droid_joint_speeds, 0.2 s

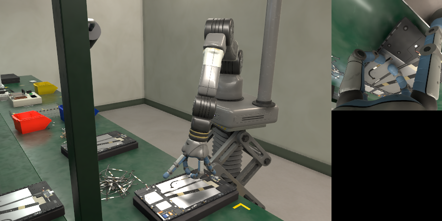R joints -49 56 93 -18 24 -33, 333 320 32, 18 2 -98, -14 99 -1, 11, tips 0 -12 111, 92 0 113, 0 12 111, -91 0 113. Torso joints 237. Camera 670 1047 489, -32 -90 -29, -94 33 0

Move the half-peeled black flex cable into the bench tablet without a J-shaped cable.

[-0.01, -0.16, 0.09, 0.05, 0.07, -0.05, 0.87, 0.000, -0.014, 0.000, -0.006, 0.000, 0.001, 0.000, 0.014, 0.005, 0.006, 0.000, 0.001, 0.000]
